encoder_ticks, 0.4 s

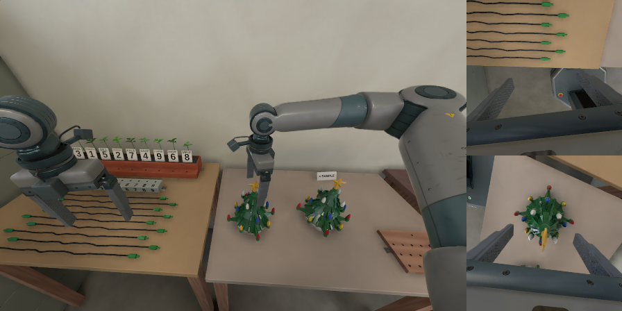R joints 108 35 -101 117 102 -82 -13, 521 -135 954, 0 0 -100, 100 5 0, 124. L joints 137 59 -123 134 112 -82 66, 416 302 1014, 0 0 -100, 0 -100 0, 128. Torso joints 630. Base. Camera 142 -10 1373, 81 -10 -58, -12 -99 0
3271,2448,894,3376,3210,1111,1896,124,3605,2724,651,3569,3326,1117,2799,128,630,0,0,2048

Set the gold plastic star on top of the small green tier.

3284,2473,893,3378,3221,1102,1874,128,3606,2724,651,3569,3326,1117,2800,128,630,0,0,2048
